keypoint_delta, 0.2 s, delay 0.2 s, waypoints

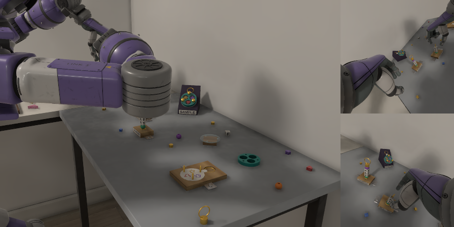R -83 315 963, -8 98 16, 89 -1 46, 22, tips 15 21 125, 15 73 126, 7 43 74, -10 40 66. L -239 213 1185, 0 100 0, -100 0 -10, 31, tips 15 -24 124, 24 -70 125, 7 -70 126, -10 -40 66. Base. Camera 1214, 0 34 94, 100 0 0

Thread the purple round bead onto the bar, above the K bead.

R501514504508500504492500495t500506500i500493500m500500500r500501499 L500500500496500499505500500t500501500i500500500r500500499 B500500500
